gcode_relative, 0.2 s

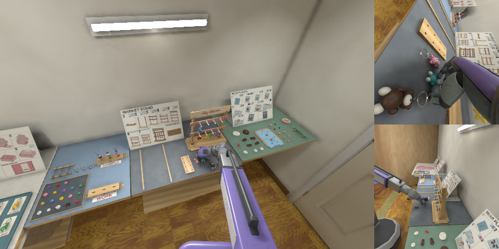R 679 78 1, 40 -3 -91, 8 100 0, 6, tips 17 28 104, 18 63 105, 6 36 86, -9 32 78, -18 32 70. Base. Camera 56 173 877, 74 2 -67, 2 -100 0

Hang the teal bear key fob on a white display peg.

G91 G1 X0.0 Y0.0 Z0.0 A0.0 B0.0 C0.0 S0.0
M100 (thumb) 0.9 4.7 -2.1
M100 (index) 0.9 -4.0 -2.4
M100 (middle) 0.1 -2.2 -4.1
M100 (ring) 0.0 -0.9 -3.7
M100 (little) 1.3 -1.0 -3.9
